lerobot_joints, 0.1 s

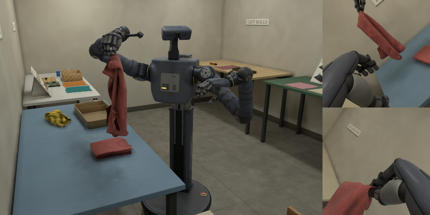R joints 123 34 -86 94 -123 64 -119, 639 -82 581, 63 12 -77, 75 14 64, 0, tips 16 38 125, 22 52 126, 5 52 127, -12 47 122, -28 49 109. L joints 31 46 20 110 104 -93 -26, 453 302 361, 26 -45 -85, -42 74 -52, 60, tips 15 -9 124, 21 -84 126, 4 -85 125, -12 -85 121, -26 -83 111. Torso joints 694. Base. Camera 1744 614 724, -88 -37 -30, -38 93 -1
{"right_j1.pos": 123.4, "right_j2.pos": 33.9, "right_j3.pos": -86.3, "right_j4.pos": 94.0, "right_j5.pos": -123.5, "right_j6.pos": 63.5, "right_j7.pos": -119.4, "right_grip.pos": 0, "right_thumb_x.pos": 15.6, "right_thumb_y.pos": 38.2, "right_thumb_z.pos": 125.3, "right_index_x.pos": 21.5, "right_index_y.pos": 51.9, "right_index_z.pos": 126.1, "right_middle_x.pos": 4.7, "right_middle_y.pos": 52.4, "right_middle_z.pos": 127.2, "right_ring_x.pos": -12.2, "right_ring_y.pos": 47.2, "right_ring_z.pos": 121.8, "right_little_x.pos": -28.0, "right_little_y.pos": 48.9, "right_little_z.pos": 109.5, "left_j1.pos": 31.0, "left_j2.pos": 46.2, "left_j3.pos": 20.2, "left_j4.pos": 110.4, "left_j5.pos": 103.8, "left_j6.pos": -93.3, "left_j7.pos": -25.6, "left_grip.pos": 63, "left_thumb_x.pos": 15.1, "left_thumb_y.pos": -9.4, "left_thumb_z.pos": 124.4, "left_index_x.pos": 21.0, "left_index_y.pos": -84.3, "left_index_z.pos": 125.6, "left_middle_x.pos": 4.3, "left_middle_y.pos": -84.6, "left_middle_z.pos": 125.3, "left_ring_x.pos": -12.2, "left_ring_y.pos": -84.7, "left_ring_z.pos": 121.5, "left_little_x.pos": -26.2, "left_little_y.pos": -83.0, "left_little_z.pos": 110.8, "t1.pos": 694.0, "forward.pos": 0.0, "left.pos": 0.0, "turn_left.pos": 0.0}

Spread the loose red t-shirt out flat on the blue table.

{"right_j1.pos": 123.4, "right_j2.pos": 34.0, "right_j3.pos": -86.3, "right_j4.pos": 94.1, "right_j5.pos": -123.5, "right_j6.pos": 63.5, "right_j7.pos": -119.4, "right_grip.pos": 0, "right_thumb_x.pos": 20.7, "right_thumb_y.pos": 80.9, "right_thumb_z.pos": 101.5, "right_index_x.pos": 18.4, "right_index_y.pos": 27.1, "right_index_z.pos": 114.2, "right_middle_x.pos": 5.3, "right_middle_y.pos": 37.1, "right_middle_z.pos": 118.8, "right_ring_x.pos": -12.2, "right_ring_y.pos": 47.8, "right_ring_z.pos": 121.8, "right_little_x.pos": -27.9, "right_little_y.pos": 48.8, "right_little_z.pos": 109.5, "left_j1.pos": 31.0, "left_j2.pos": 46.2, "left_j3.pos": 20.3, "left_j4.pos": 110.5, "left_j5.pos": 103.8, "left_j6.pos": -93.3, "left_j7.pos": -25.5, "left_grip.pos": 63, "left_thumb_x.pos": 15.2, "left_thumb_y.pos": -9.0, "left_thumb_z.pos": 124.4, "left_index_x.pos": 20.9, "left_index_y.pos": -85.0, "left_index_z.pos": 125.6, "left_middle_x.pos": 4.2, "left_middle_y.pos": -84.2, "left_middle_z.pos": 125.2, "left_ring_x.pos": -12.2, "left_ring_y.pos": -84.5, "left_ring_z.pos": 121.4, "left_little_x.pos": -27.1, "left_little_y.pos": -86.4, "left_little_z.pos": 108.7, "t1.pos": 694.1, "forward.pos": 0.0, "left.pos": 0.0, "turn_left.pos": 7.2}
